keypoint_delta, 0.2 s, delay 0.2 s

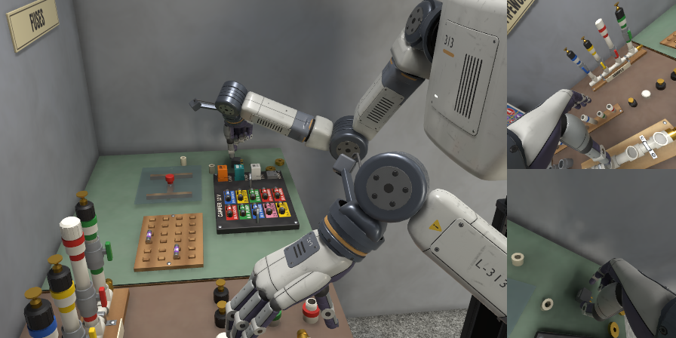R -60 576 1245, 0 100 0, 12 0 99, 23, tips 15 20 125, 15 73 126, 6 44 74, -10 40 66, -21 39 59. L 38 426 416, 0 100 -1, 99 0 12, 96, tips 15 12 123, 21 -106 124, 4 -106 125, -13 -107 122, -28 -104 102. Base. Camera 629, 0 46 89, 100 0 0

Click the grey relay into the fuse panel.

R500505501501499504500499495t500500500i500500500m500500500r500500500l500500500 L500500500 B500500500
